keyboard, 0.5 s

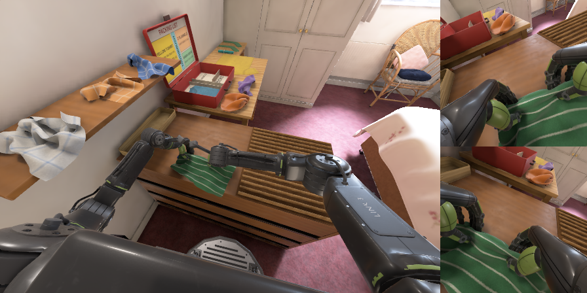R -46 590 392, -33 95 -1, 30 11 95, 13, tips 15 35 123, 21 62 125, 5 63 124, -12 71 121, -27 62 109. L -150 587 430, 26 94 -20, -31 -11 -94, 16, tips 15 -33 124, 21 -63 125, 4 -65 125, -12 -78 121, -27 -62 110. Base. Head 12 50. Camera 1313, 0 77 64, 100 0 0

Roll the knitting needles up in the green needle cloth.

R> r4 w2 k5 j2 x2 L> r5 w1 k5 j2 x3 thumb 0 -1 0 middle 0 2 0
